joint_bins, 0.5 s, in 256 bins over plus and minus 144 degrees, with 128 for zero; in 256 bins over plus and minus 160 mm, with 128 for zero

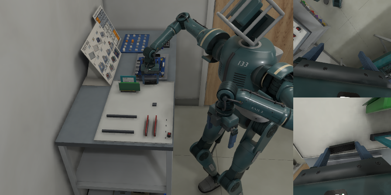R joints 67 101 -91 112 -95 67 -48, 286 -500 873, 0 1 -100, 86 -51 0, 79. L joints 106 58 -84 108 105 -105 53, 413 262 1115, 0 0 -100, 0 100 0, 110. Torso joints 411. Base. Camera 1015 811 1916, -37 -70 -62, -87 50 -4

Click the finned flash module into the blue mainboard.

132 130 129 129 130 133 127 159 128 128 128 128 128 128 128 255 128 128 128 128
